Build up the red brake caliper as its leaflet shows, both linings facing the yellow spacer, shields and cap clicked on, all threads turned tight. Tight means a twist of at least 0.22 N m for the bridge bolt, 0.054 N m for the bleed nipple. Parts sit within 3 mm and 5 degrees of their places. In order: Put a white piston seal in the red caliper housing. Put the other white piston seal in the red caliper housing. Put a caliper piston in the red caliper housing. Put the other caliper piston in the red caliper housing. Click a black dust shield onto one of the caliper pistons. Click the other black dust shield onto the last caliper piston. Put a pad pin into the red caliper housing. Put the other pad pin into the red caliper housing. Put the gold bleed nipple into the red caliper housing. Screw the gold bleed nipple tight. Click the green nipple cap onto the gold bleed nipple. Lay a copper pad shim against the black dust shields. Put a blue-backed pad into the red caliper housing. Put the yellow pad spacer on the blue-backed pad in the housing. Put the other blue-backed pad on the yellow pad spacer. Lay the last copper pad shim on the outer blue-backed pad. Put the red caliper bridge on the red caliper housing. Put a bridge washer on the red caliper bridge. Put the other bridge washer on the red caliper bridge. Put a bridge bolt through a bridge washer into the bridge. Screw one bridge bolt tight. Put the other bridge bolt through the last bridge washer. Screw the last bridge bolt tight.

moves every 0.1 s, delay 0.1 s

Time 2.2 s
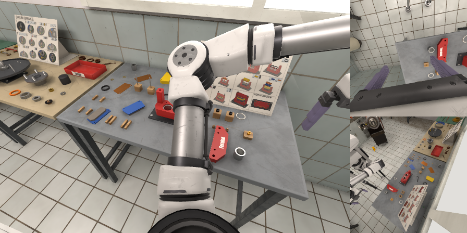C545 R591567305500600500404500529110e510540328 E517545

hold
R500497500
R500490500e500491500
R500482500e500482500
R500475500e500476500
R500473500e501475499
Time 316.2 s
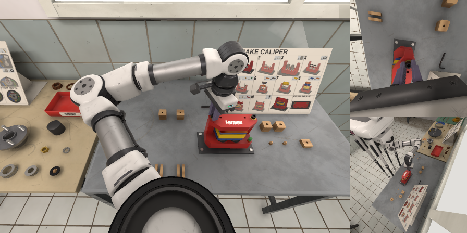C552 R535610337499600500467500595015e449570323 E497552

hold
R500500500500500500510
hold
hold
hold
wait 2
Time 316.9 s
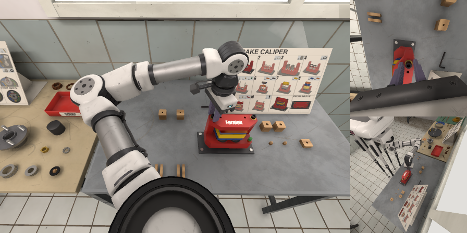C552 R535610337499600500468500595025e449570323 E497552

R500500500500494500500
R500501501500473500500
R500501501500450500500e496476495
R500500500500438501500e495465493
R499499500500436501500
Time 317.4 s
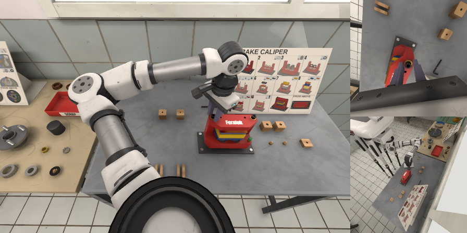C552 R535611337500600499437500578025e448567322 E497552

R500499500500436500500
R500500501500436500500
R500500500500436500500
R500500500500436500500e499488496
R500500499500437500500
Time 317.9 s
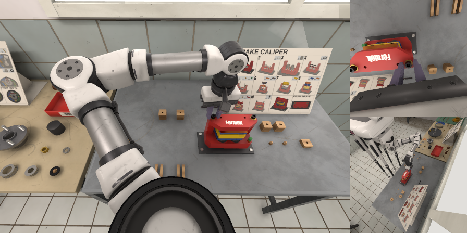C552 R535610337499600499403499477025e448555319 E497552

R499500500500437500500
R500500500500436500500
R500500500500436500500
R500500500500436500500e501486495
R500499500500436500500e500493497
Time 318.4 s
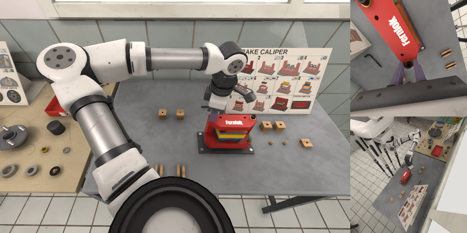C552 R535611337500600499478499402025e448546316 E497552

R500500499500436500500e499505501
R500500500500436500500
R500500500500436500500e500504501
R500499500500436500500e500500500
R501500500500437500500e500503502
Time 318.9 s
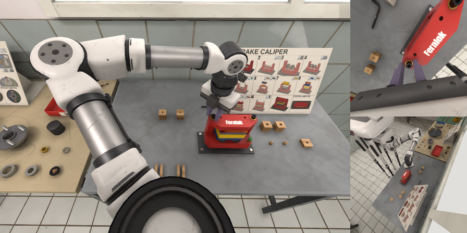C552 R535610337500600500579500438025e448544316 E497552

R500500501500436501500e501499501
R500500500500436500500e502498500
R500500500500442500475e500503501
R500500500500464500500
R500500500500486500500
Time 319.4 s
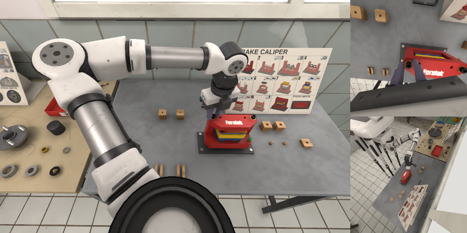C552 R535610337500600501591500541025e448545316 E497552

R500500500
hold
hold
R500500500500506500500
R500500500500527500500e500512504
